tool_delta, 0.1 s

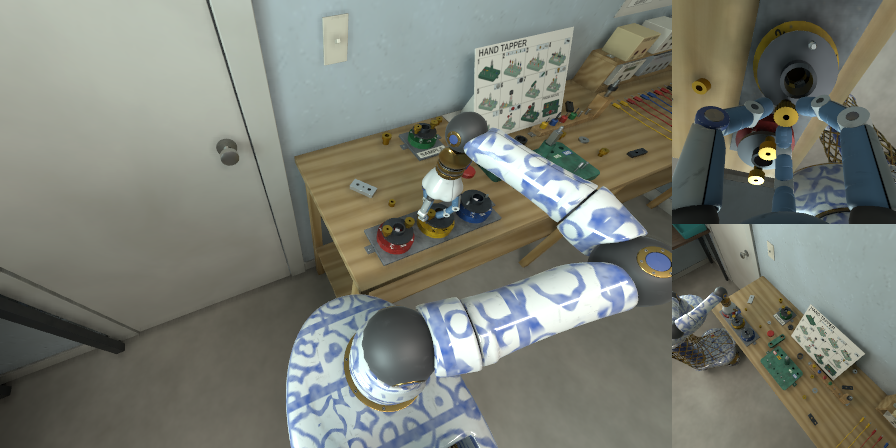R 249 594 456, 1 100 1, 23 1 -97, 27, tips 0 -21 146, 19 11 146, -18 10 146. Base. Head -22 55. Camera 676, 0 82 57, 100 0 0

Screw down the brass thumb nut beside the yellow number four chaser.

R500500500500500500494t500503499i497498499m503498499 B500500500
